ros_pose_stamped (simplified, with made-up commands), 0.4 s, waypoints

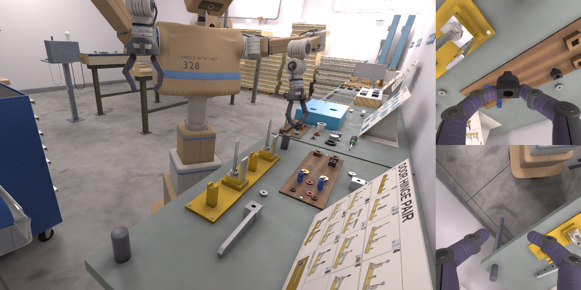R 357 -290 1147, 0 0 -100, 12 99 0, 50, tips 0 -33 146, 0 33 147. L 410 325 1004, 34 1 -94, -2 100 0, 23, tips 0 20 146, 0 -20 146. Base. Camera 1152 -358 1311, -83 36 -42, 36 93 8
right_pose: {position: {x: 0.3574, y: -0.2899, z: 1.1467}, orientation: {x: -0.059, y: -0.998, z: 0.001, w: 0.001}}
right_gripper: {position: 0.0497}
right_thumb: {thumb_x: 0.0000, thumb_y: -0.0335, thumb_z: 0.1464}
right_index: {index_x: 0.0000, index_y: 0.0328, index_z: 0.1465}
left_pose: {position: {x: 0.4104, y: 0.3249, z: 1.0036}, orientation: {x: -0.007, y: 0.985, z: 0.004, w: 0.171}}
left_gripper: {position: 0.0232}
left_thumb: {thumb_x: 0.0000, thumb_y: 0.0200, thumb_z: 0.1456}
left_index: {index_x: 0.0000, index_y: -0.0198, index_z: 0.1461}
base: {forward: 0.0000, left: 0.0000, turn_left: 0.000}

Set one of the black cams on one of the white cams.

right_pose: {position: {x: 0.3574, y: -0.2920, z: 1.1463}, orientation: {x: -0.055, y: -0.998, z: 0.001, w: 0.000}}
right_thumb: {thumb_x: 0.0000, thumb_y: -0.0341, thumb_z: 0.1456}
right_index: {index_x: 0.0000, index_y: 0.0326, index_z: 0.1467}
left_pose: {position: {x: 0.3814, y: 0.2438, z: 1.0503}, orientation: {x: -0.250, y: 0.946, z: 0.054, w: 0.200}}
left_gripper: {position: 0.0085}
left_thumb: {thumb_x: 0.0000, thumb_y: 0.0056, thumb_z: 0.1405}
left_index: {index_x: 0.0000, index_y: 0.0006, index_z: 0.1382}
base: {forward: -0.0003, left: 0.0004, turn_left: 0.001}
